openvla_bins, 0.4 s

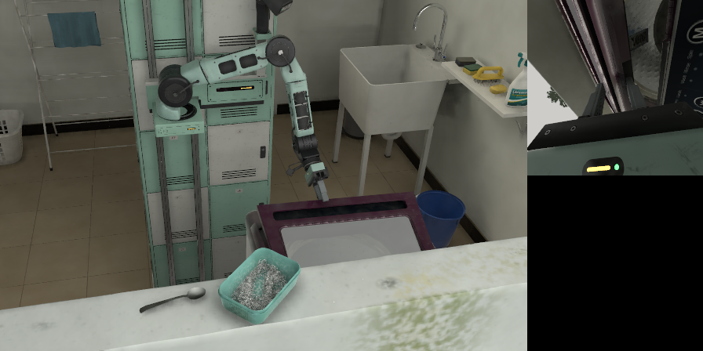R 210 86 1950, 27 92 -29, -12 33 94, 37. Camera 2211, 2 -82 -57

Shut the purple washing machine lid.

126 160 158 115 133 136 86
